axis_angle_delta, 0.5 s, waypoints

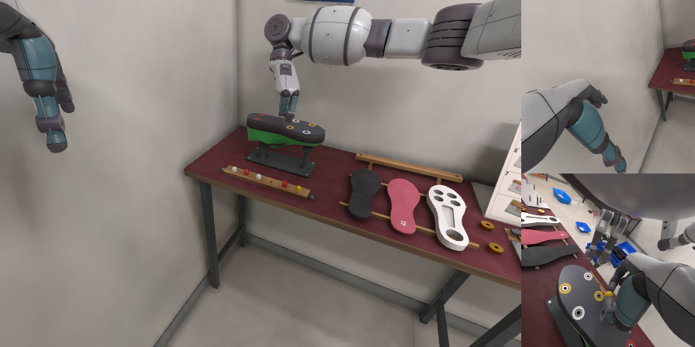R 685 -262 183, 0 0 -100, -88 48 0, 3, tips 25 40 133, 27 73 135, 9 56 78. L 537 270 336, 0 0 -100, -100 0 0, 119, tips 21 13 152, 30 -130 154, 6 -130 154. Base. Camera 86 195 497, 69 -43 -58, -50 -86 4

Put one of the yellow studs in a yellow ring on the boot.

right position: -0.9 -0.7 -1.7; rotation: -0.24 0.26 -0.93 0.2; gripper: 0.0; thumb: 0.1 0.4 -0.2; index: 0.0 -0.4 -0.2; middle: 0.0 0.0 0.0
left position: 0.0 0.0 0.0
base: 0.0 0.0 0.0
